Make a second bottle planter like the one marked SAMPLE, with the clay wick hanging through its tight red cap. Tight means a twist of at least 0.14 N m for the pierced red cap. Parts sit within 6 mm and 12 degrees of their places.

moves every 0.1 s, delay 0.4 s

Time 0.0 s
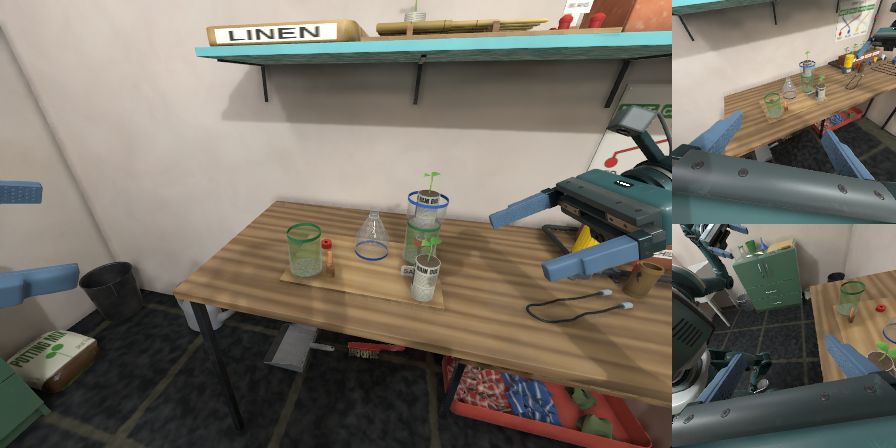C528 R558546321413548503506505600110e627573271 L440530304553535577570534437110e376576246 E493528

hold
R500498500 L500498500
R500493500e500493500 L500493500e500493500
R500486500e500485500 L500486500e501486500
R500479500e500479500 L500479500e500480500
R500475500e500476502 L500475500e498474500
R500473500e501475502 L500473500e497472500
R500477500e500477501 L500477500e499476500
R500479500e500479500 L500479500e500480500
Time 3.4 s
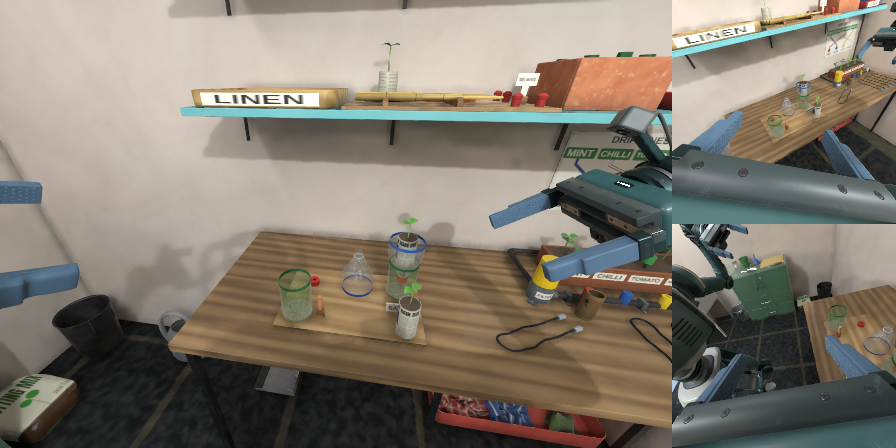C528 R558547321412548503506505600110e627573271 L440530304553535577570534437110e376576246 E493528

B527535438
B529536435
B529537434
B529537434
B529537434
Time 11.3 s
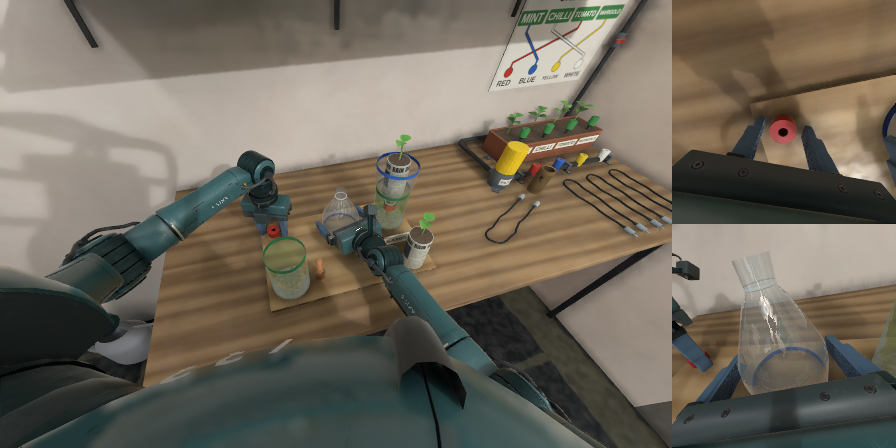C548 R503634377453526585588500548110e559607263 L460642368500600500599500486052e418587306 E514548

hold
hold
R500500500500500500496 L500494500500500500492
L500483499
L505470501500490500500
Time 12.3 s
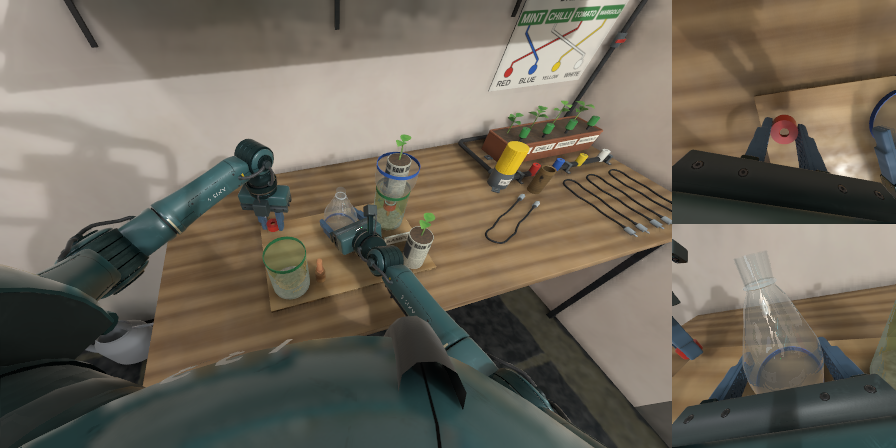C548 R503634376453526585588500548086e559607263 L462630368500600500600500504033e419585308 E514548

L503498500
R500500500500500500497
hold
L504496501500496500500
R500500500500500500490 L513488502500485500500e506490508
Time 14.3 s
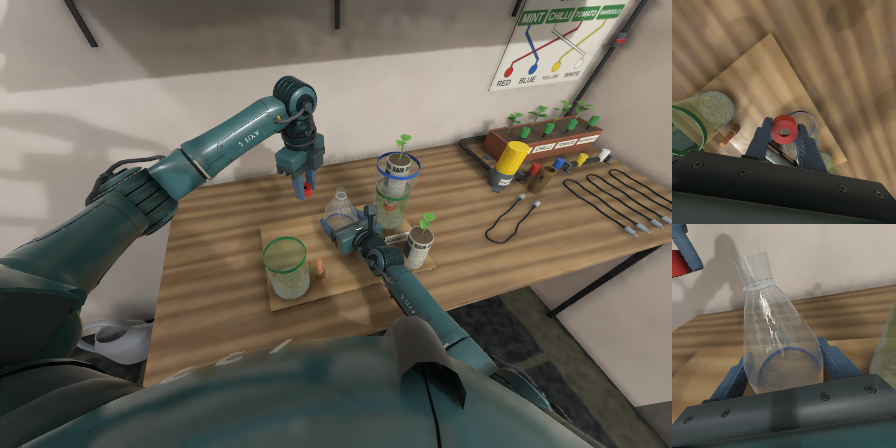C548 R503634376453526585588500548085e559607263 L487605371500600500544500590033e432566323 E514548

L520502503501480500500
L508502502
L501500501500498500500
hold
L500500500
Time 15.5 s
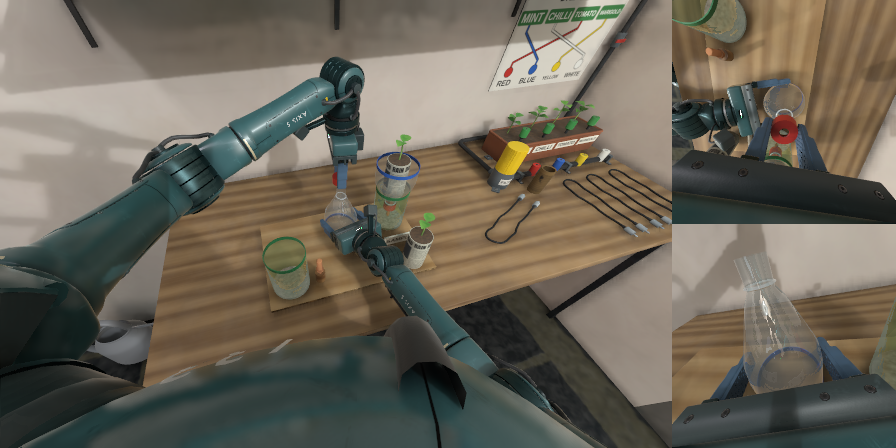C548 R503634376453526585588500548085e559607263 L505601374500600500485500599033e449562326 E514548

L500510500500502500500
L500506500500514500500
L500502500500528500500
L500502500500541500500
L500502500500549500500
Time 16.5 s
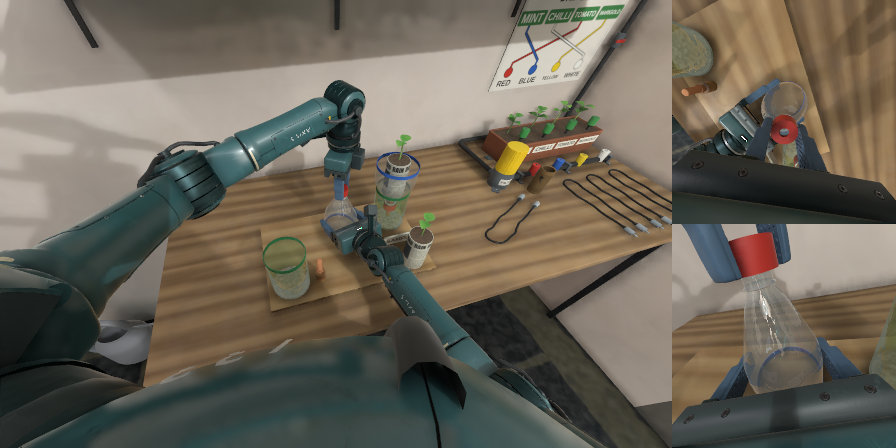C548 R503634377454526585588500548085e559607263 L506610374500600500548500588033e449563326 E514548

L500503501500554500500
L500503502500554499500
L500503502500553499500
L501503502500553500500
L501503501501554500500
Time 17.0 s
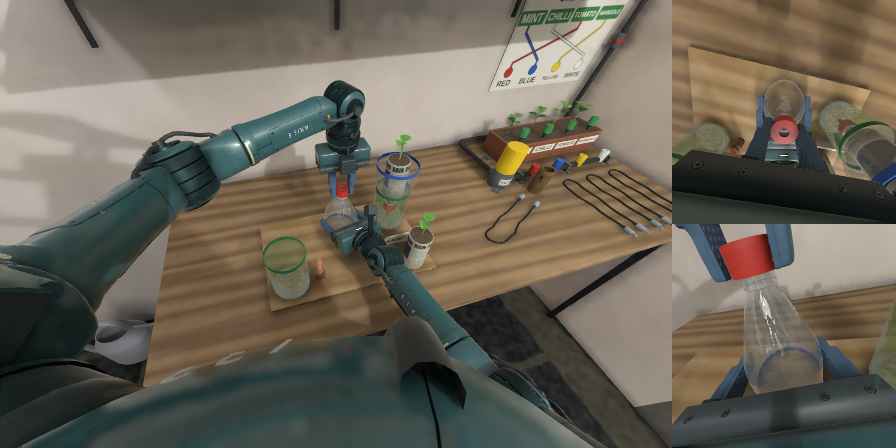C548 R503634377454526585588500548085e559607263 L506610374500600500600500509033e448560327 E514548

L501503501501554499500
L501503501500553499500
L501503501500553500500
L502503501500554500500
L502503501500554499500
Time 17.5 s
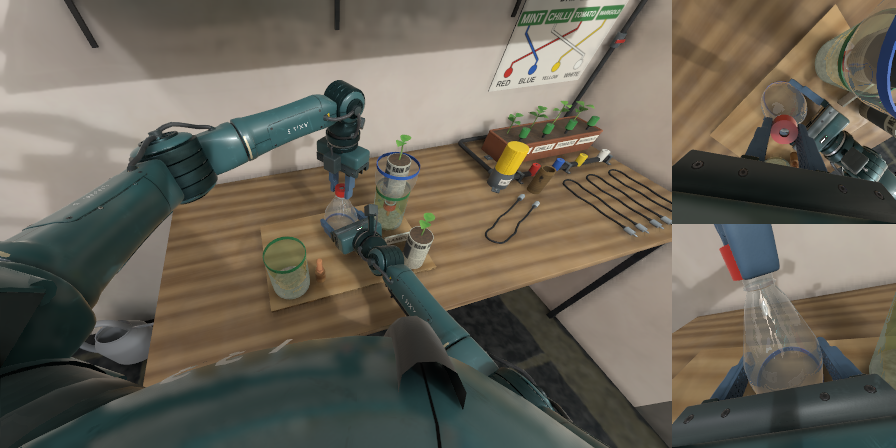C548 R503634377453526585588501548085e560607263 L505610374500600500563500422033e447557328 E514548

L502503500500554499500e500501500
L502503500500553499500
L502503500500553500500
L502503499500554500500
L502503499500554499500
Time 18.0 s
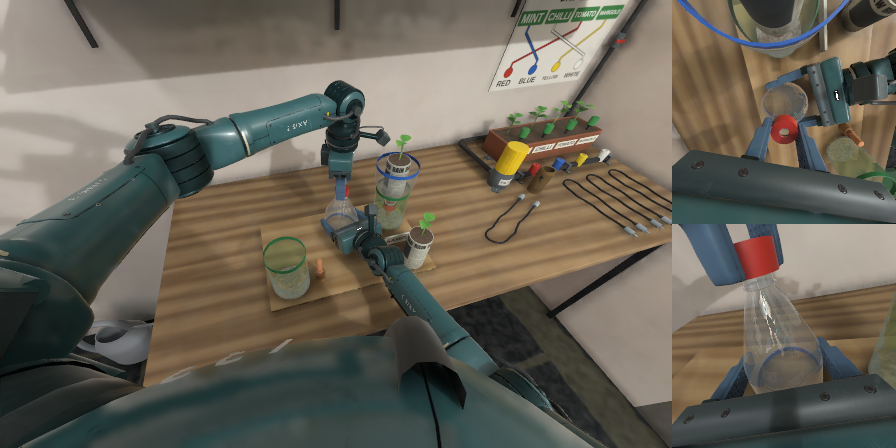C548 R503634377454526585588501548085e560607263 L505610375500600500471500404033e447555328 E514548

L501503499499554499500
L501503499499554500500
L501503499500554500500
L501503498500552500500
L501503499499546500500
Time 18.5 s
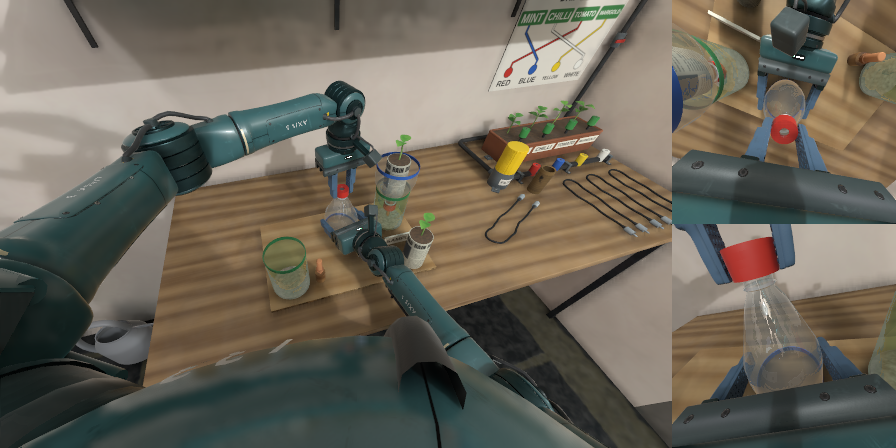C548 R503634377454526585588500548085e559607263 L506610375500600500405500470033e447554329 E514548

L500503499499537500500
L500503499500522500500
hold
hold
hold
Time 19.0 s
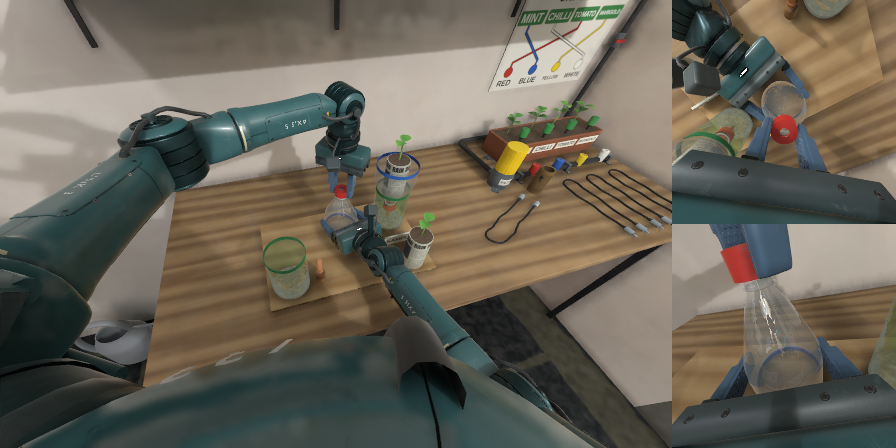C548 R503634377453526585588500548085e559607263 L506610375500600500417500556033e447553329 E514548

L500503499499500500512
hold
hold
hold
L500499500500493500500
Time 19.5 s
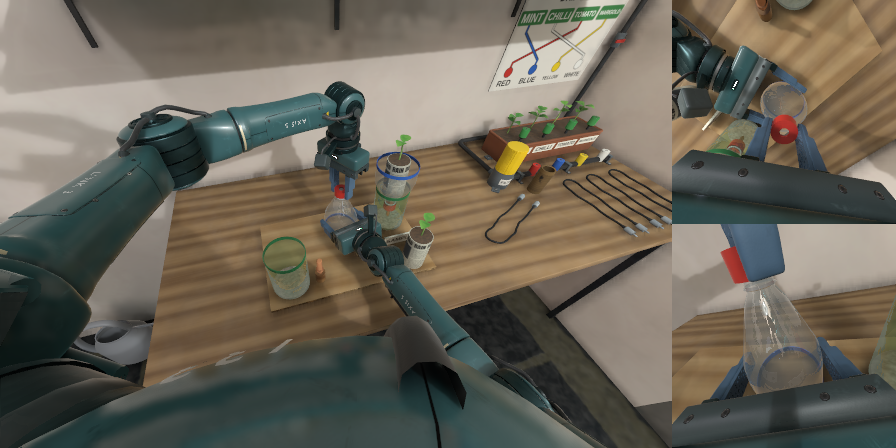C548 R503634376453526585588500548085e559607263 L506610374500600501425500566033e447552329 E514548

L500500501500480500500
L499500501500466500500
L500500500500456500500
L500500500500451500500
L500500500500449500500
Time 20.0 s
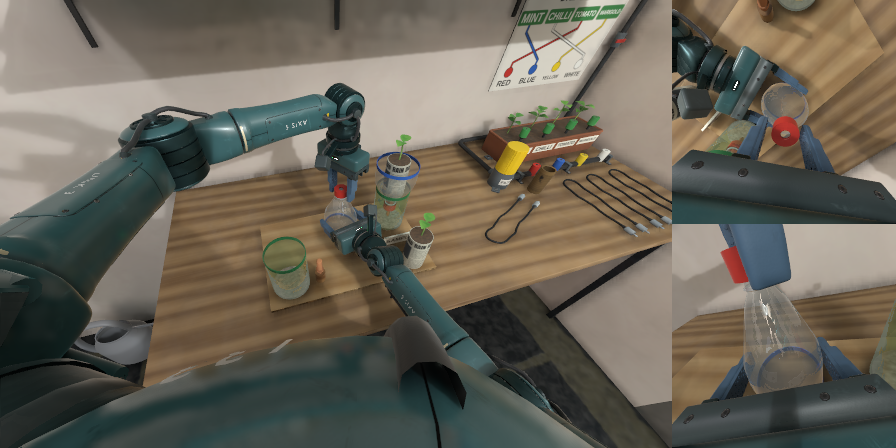C548 R503634376453526585588500548085e559607263 L506611374500600500420500560045e447553329 E514548

L500500500500448500500
L500500500500449500500e500506499
L500500500500449500500
L500500500500449501500
L500500500500449501500
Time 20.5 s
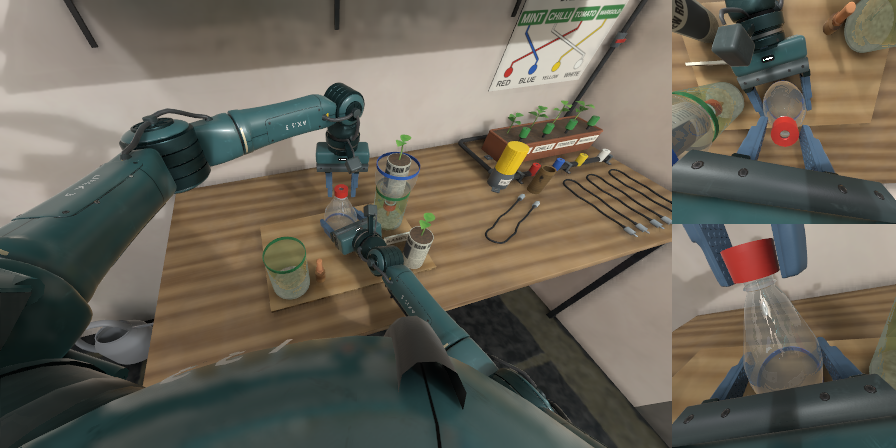C548 R503634377454526585588500548085e559607263 L506611374500600500402500480045e447554328 E514548

L500500500500449500500
L500500500501448500500
L500500500501448500500
L500500500500449500500
L500500500500449500500
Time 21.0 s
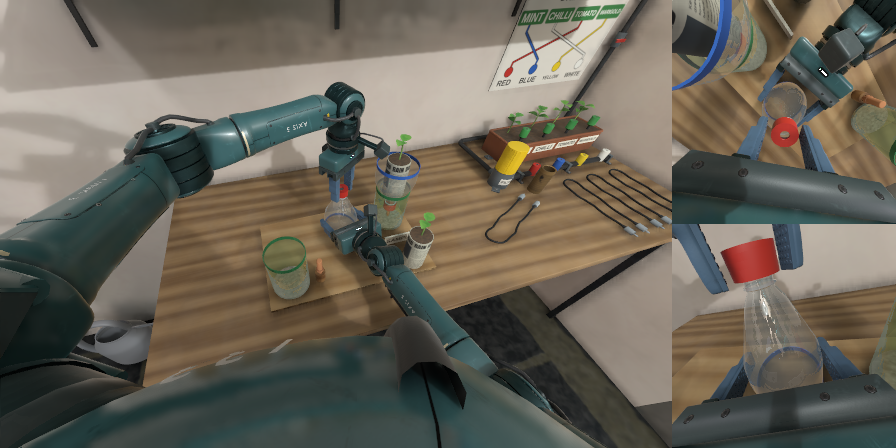C548 R503634376454526585588500548085e559607263 L506611374500600500459500409045e447556328 E514548

L500500500500449500500
L500501500500449500500
L500500500500449500500
L500500500500448500500e502508498
L500500500500448500500
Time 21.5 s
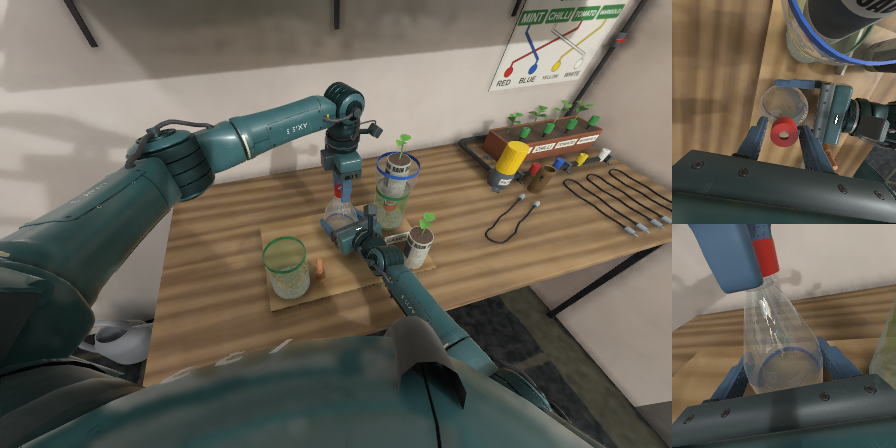C548 R503634376454526585588500548085e559607263 L506610374500600500550500414045e447558328 E514548

L500501500500449500500
L500500500500453500500
L501500500500460500500
L501500500500472500500
L500500500500487500500
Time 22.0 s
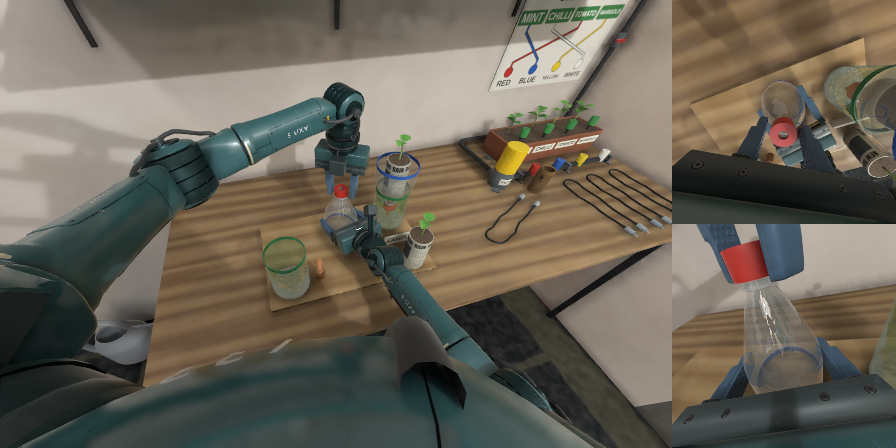C548 R503634376454526585588500548085e559607263 L506611374500600500600500491045e448561327 E514548

hold
hold
hold
L500500499500500500483
L499500498500503500500
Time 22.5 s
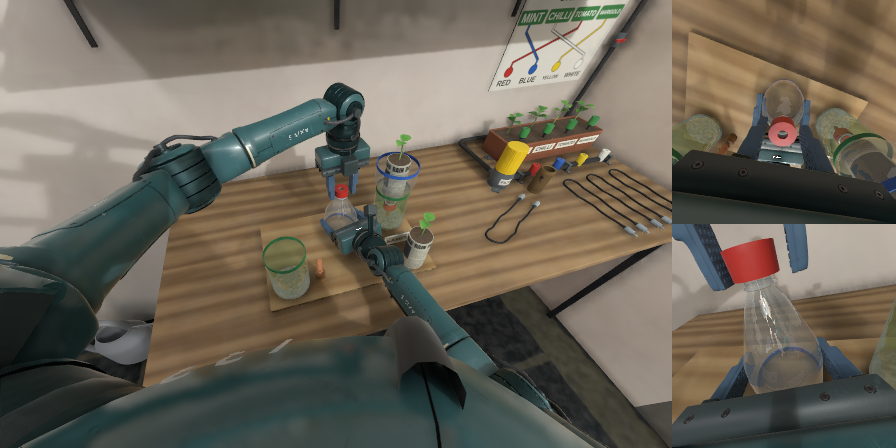C548 R503634377454526585588500548085e559607263 L506611374500600500591500541045e448562327 E514548

L499500499500515500500
L500500500500529500500
L500500500500542500500
L499500499500550500493
L499501500500553500500
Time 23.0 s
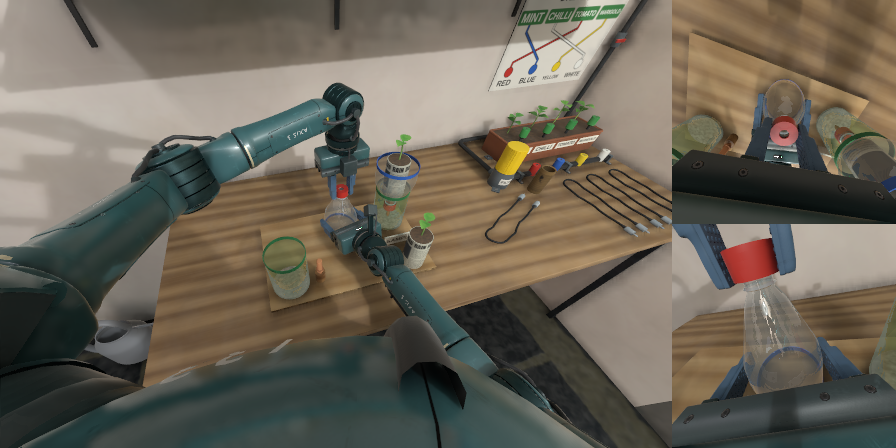C548 R503634376454526585588500548085e559607263 L506611374500600500595499533033e448562327 E514548

L500501500500554500500
L500501500500555500500
L500500500500555500500
L500501500500554500500
L500501500500554500500
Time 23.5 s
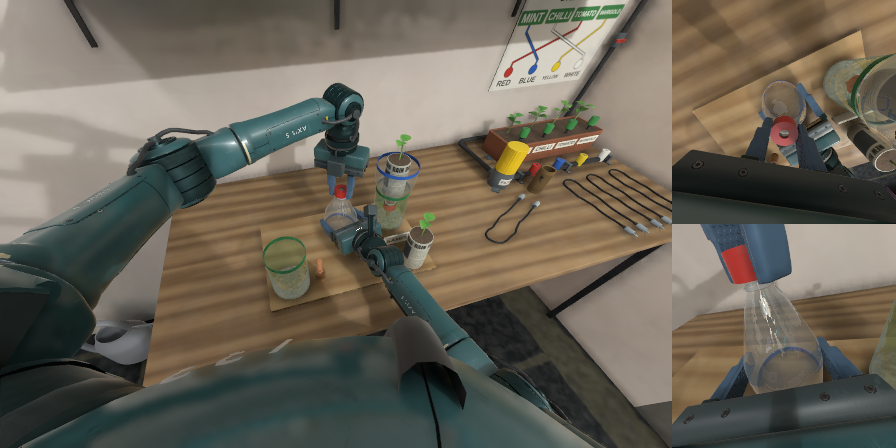C548 R503634376454526585588500548085e559607263 L505611374500600500585500447032e447559327 E514548

L500501500500555500500
L500501500500555500500
L500501500499554500500
L500501500499554500500
L501501500499555500500
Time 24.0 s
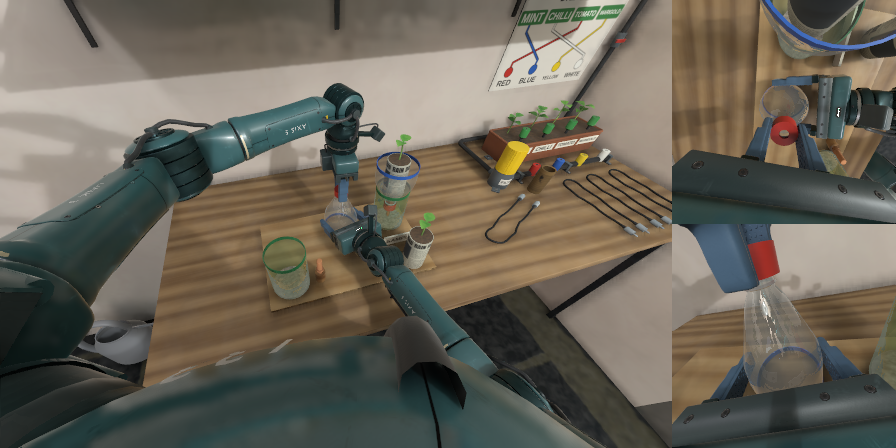C548 R503634376454526585588500548085e559607263 L505611374500600500501500400032e446556328 E514548

L500501500499555500500
L500501499499554500500
L500500499499554500500
L500501499499555500500
L500501500499553500500
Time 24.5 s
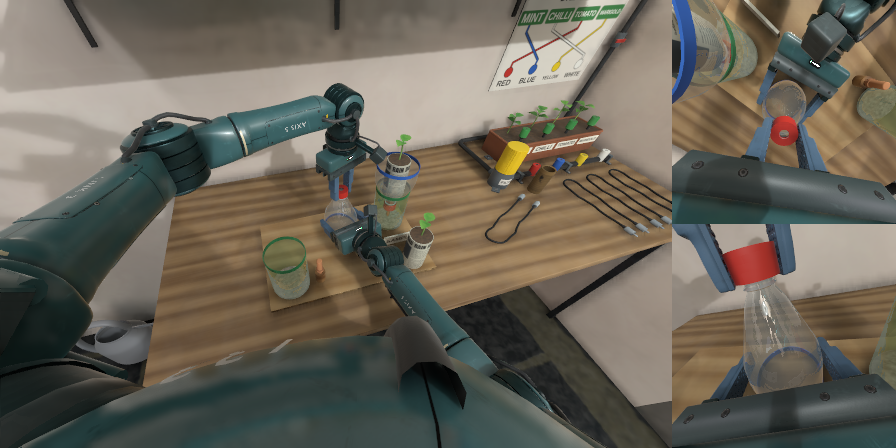C548 R503634376454526585588500548085e559607263 L505611374500600500416500446032e447554328 E514548

L500501500499547500500
L500501499500538500500
L500500500500523500500
hold
hold
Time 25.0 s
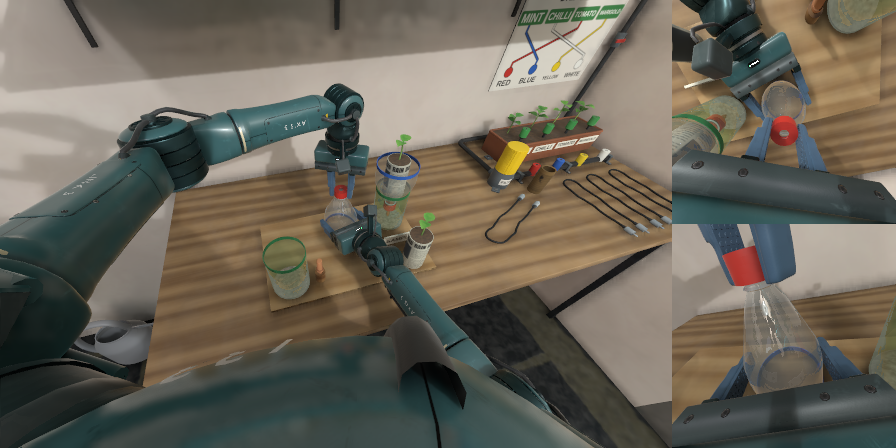C548 R503634377454526585588500548085e559607262 L506611374500600500407500537033e446553329 E514548

hold
L500500500500502500512
hold
hold
hold
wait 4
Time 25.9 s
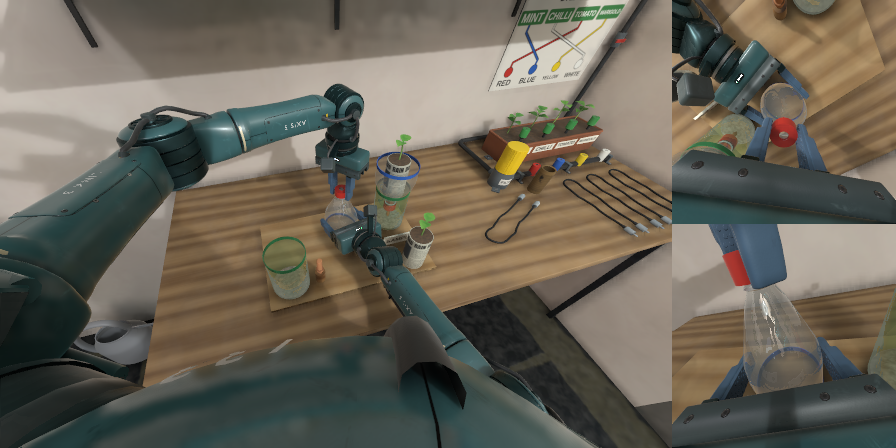C548 R503634377455526586588500547085e558608262 L506611374500600500415500553032e446553329 E514548

L500494500500500500500
L500483500
L498478496500489500500e495494501
L496482488501470500500
L493490481501457500500
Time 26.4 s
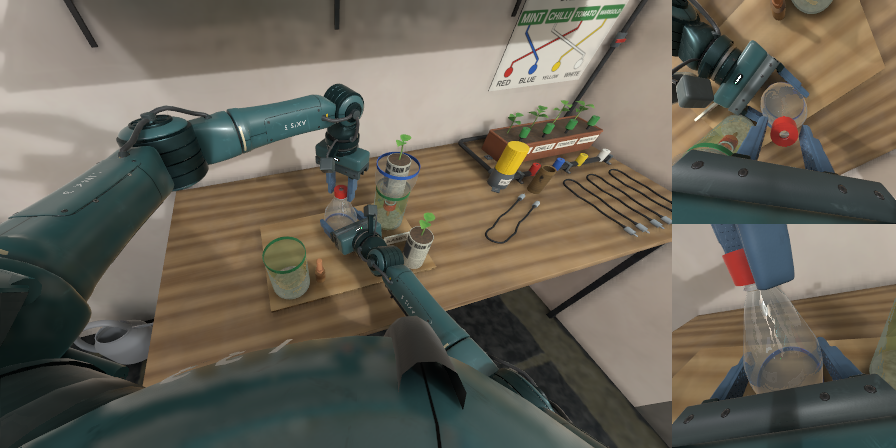C548 R503634376453526585588500548085e559607263 L506611374500600500416500555044e446552329 E514548

L493496478500452499500
L493501476500450499500
L493503474500450499500
L493504473499450499500
L493506471499450499500
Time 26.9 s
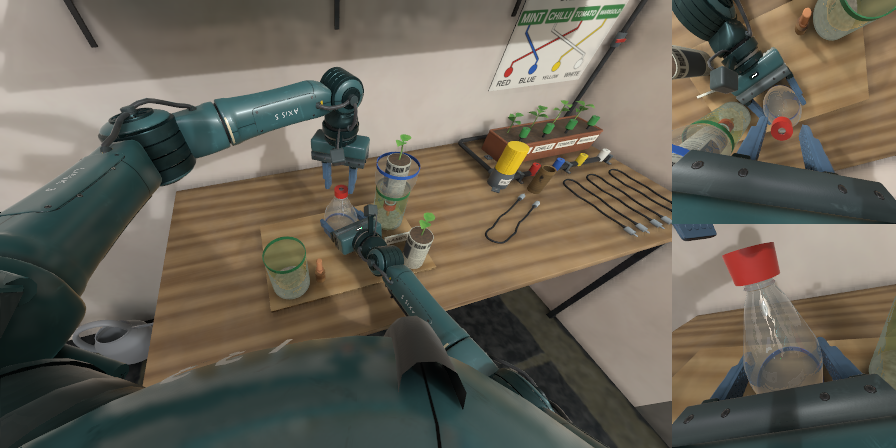C548 R503634376453526585588500548085e559607263 L504603368500600501401500512044e439551328 E514548

L492509469499450500500
L491511467499450500500
L489513466499451500500
L487515464499452500500
L487516467499458500500
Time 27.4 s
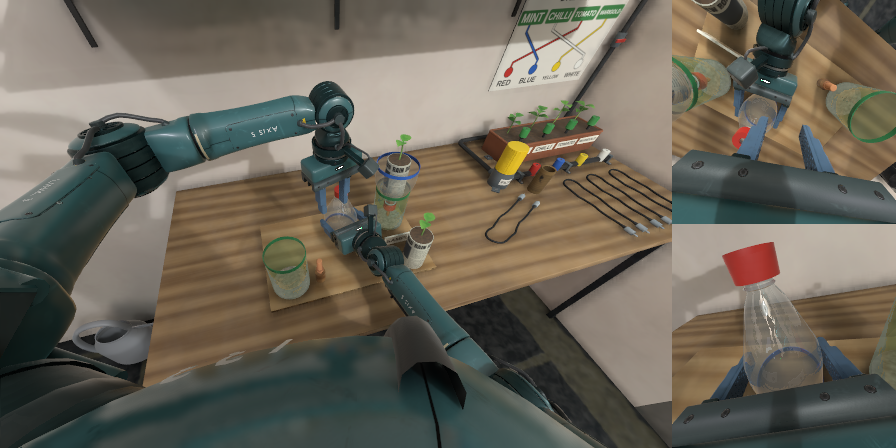C548 R503634376453526585588500548085e559607263 L500605354501600502431502428044e429556325 E514548

L489514473499467500500
L492509483499479500500
L496504492499490500500
L499501498
hold
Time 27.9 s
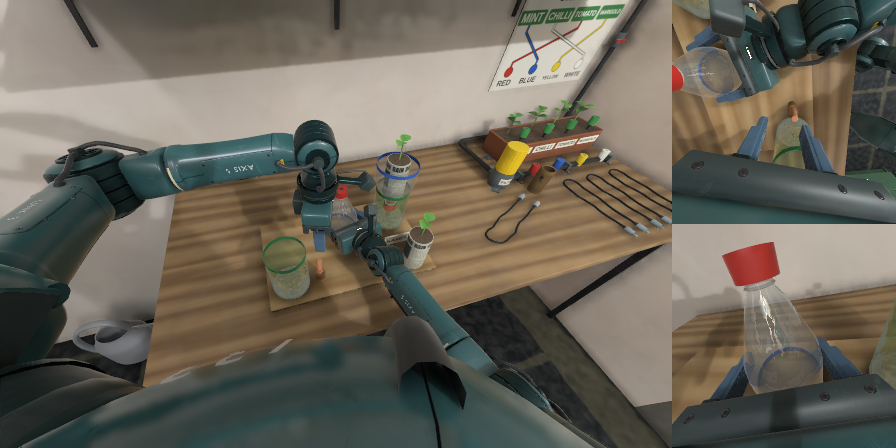C548 R503634376453526585588500548085e559607263 L494612336500600501507501400044e420563321 E514548

hold
hold
L502509501500500500486
L503517503
L502521503
L501520502
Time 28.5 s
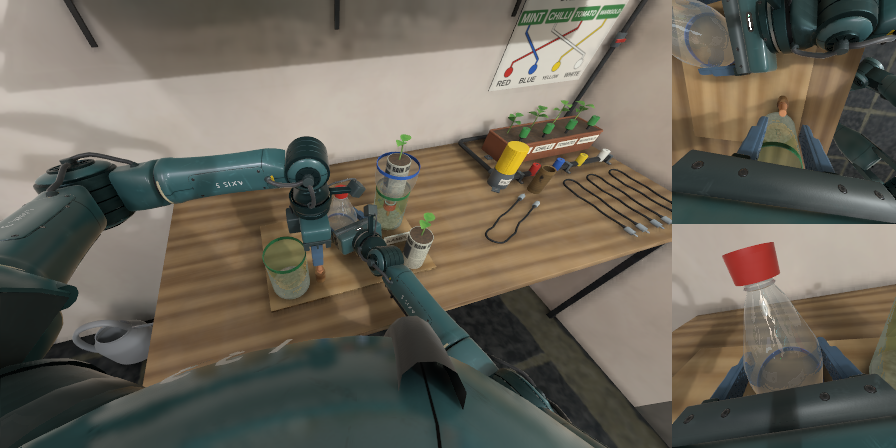C548 R503634376453526585588500548085e559607263 L492614333500600500520500402044e419563320 E514548

L501517500
L500513500
L500507500
L500503500
L500501500
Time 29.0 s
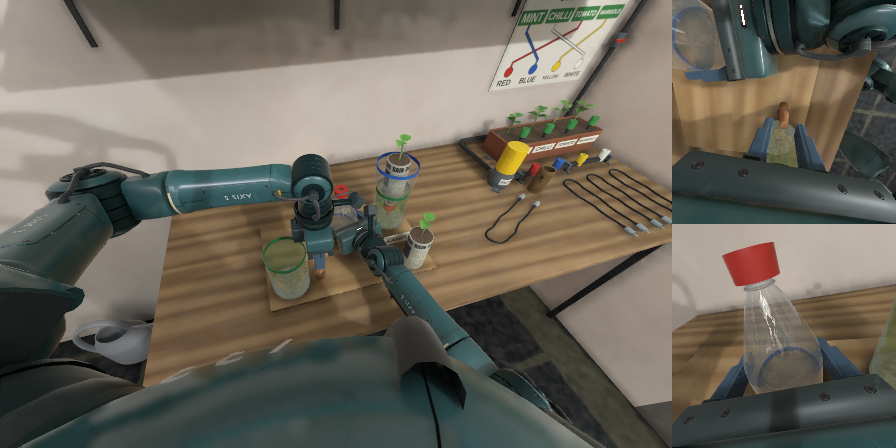C548 R503634376453526585588500548085e559607263 L493624334500600500520500402030e420567319 E514548

hold
hold
hold
L500500500500500500479
hold
hold
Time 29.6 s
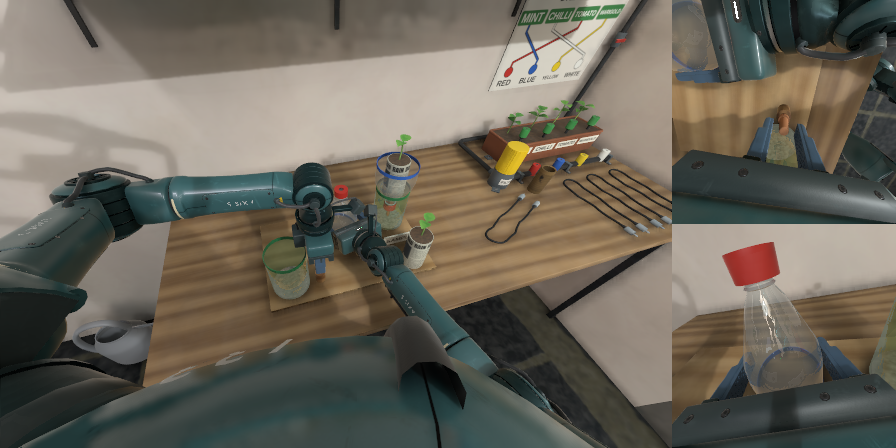C548 R503634376453526585588500548085e559607263 L493626334500600500520500402030e420568318 E514548

hold
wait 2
L500494500500500500497
L500483500
L500471507501500500500
L501462518503502499500
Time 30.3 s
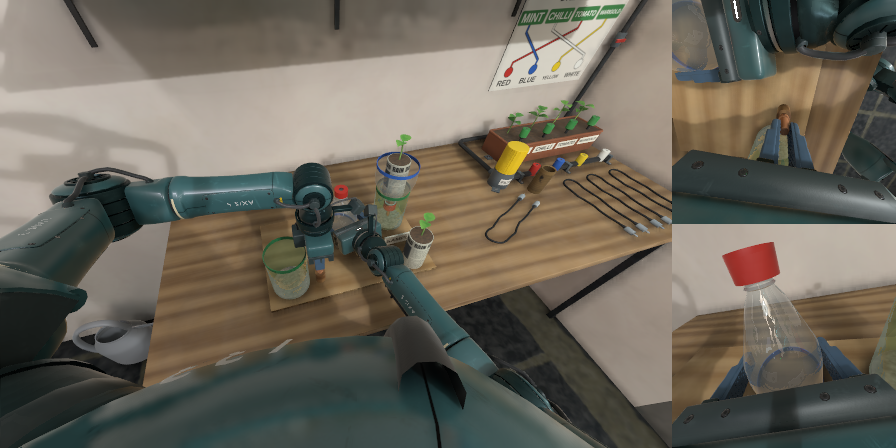C548 R503634376453526585588500548085e559607263 L493626334500600500520500402012e420568318 E514548

L493460528505503499500
L478465530505503499500
L462471525504503500500
L452477516501503500500
L447481507499502500500
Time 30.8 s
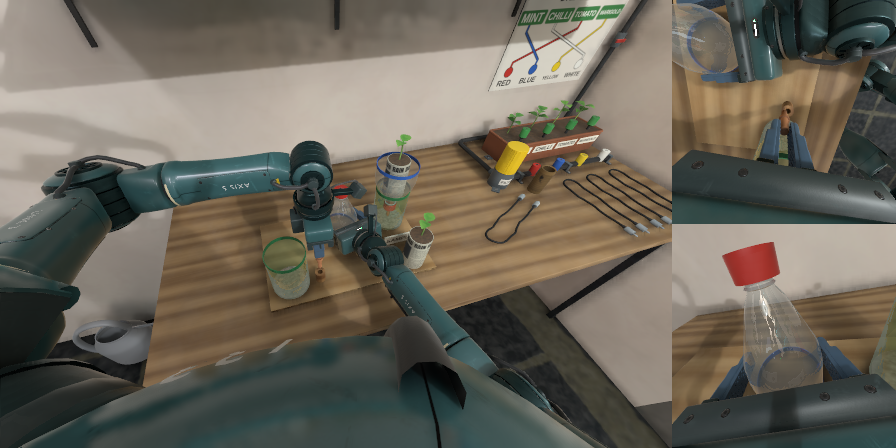C548 R503634376453526585588500548085e559607263 L493612339501600503519503402012e419561321 E514548

L444484500498502501500
L444487495497502501500
L445489493496501501500
L452491492496501501500
L463493493497501501500
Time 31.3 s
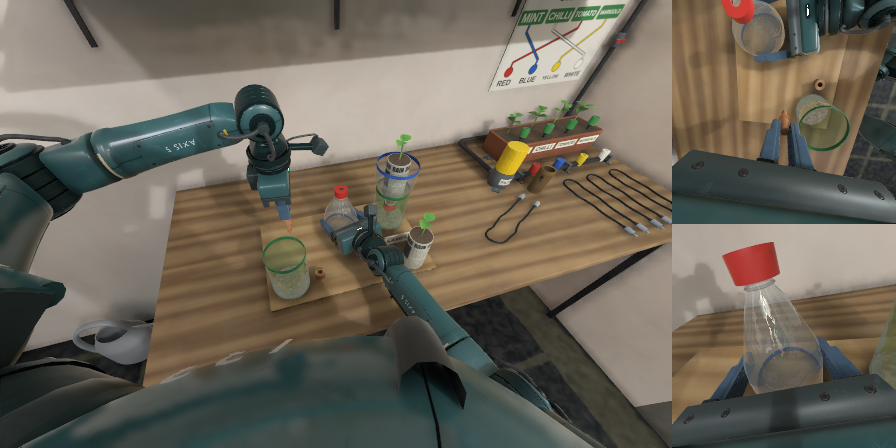C548 R503634376453526585588500548085e559607263 L470599348502600506514506401012e400553311 E514548

L477496495498500501500
L490498498
hold
L500500500
hold
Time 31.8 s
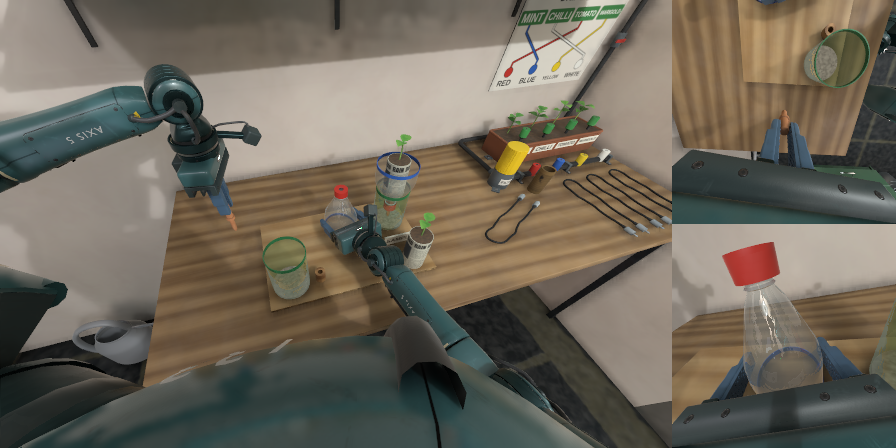C548 R503634377453526585588500548085e559607263 L446594344501600501512501401012e387548297 E514548

R499493500
R499481499501499499500
R496469497506495493500
R492461493515487483500 L500500500
R487460488522482476500
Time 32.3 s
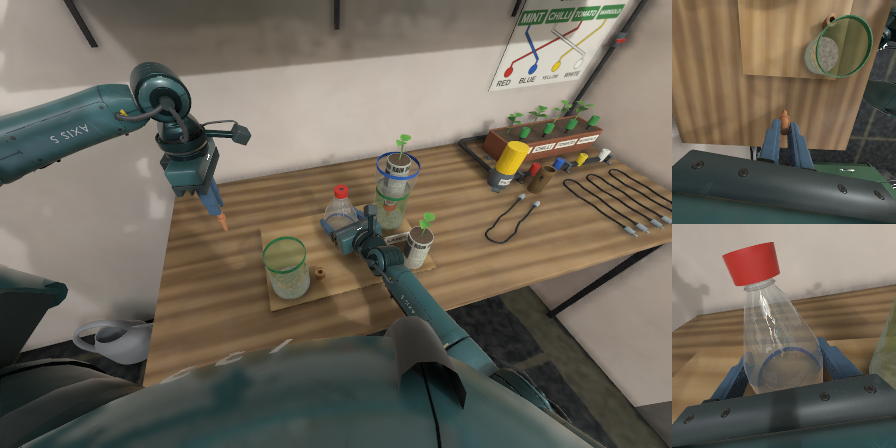C548 R503633376454526585588500548085e559607262 L444593343500600500512500401012e386548297 E514548

R485465486525481474500
R484469484527481474500
R485471484529481475500
R485473484531482476500
R485474483532483477500
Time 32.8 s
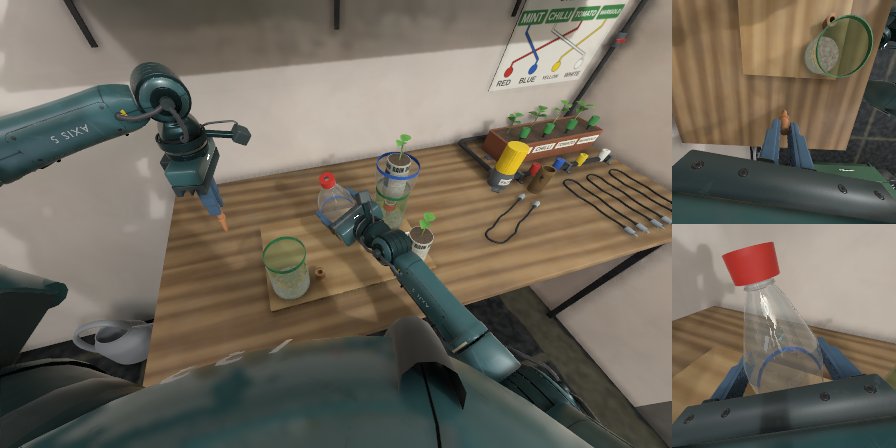C548 R498615372442519579569459560085e571605265 L444593344500600500512500401012e386548297 E514548

R484475482533485478500
R484476482534486479500
R484476481536487481500e512476515
R485476480537488482500
R485477479539489483500
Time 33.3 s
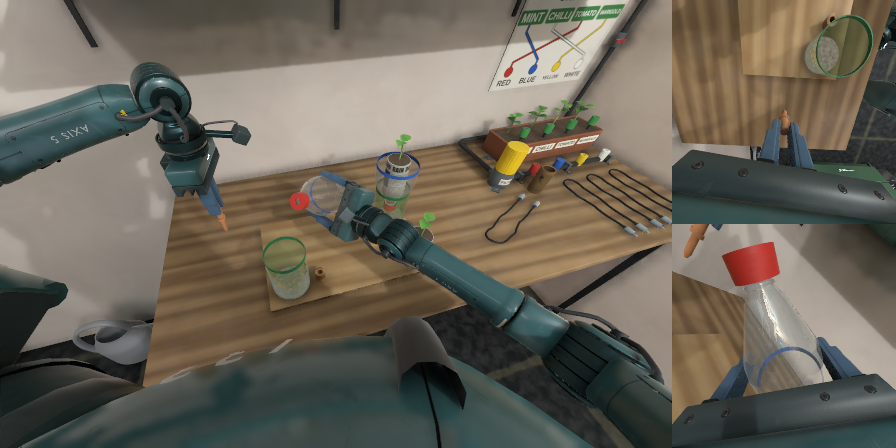C548 R490601362425506565522409534085e586591276 L444593344500600500512500401012e386548297 E514548

R484478478540489484500e505478513
R484480477540491486500e502480512
R485481476540492488500e501483510
R486483475540493490500e499487508
R487484474541494491500e498489508
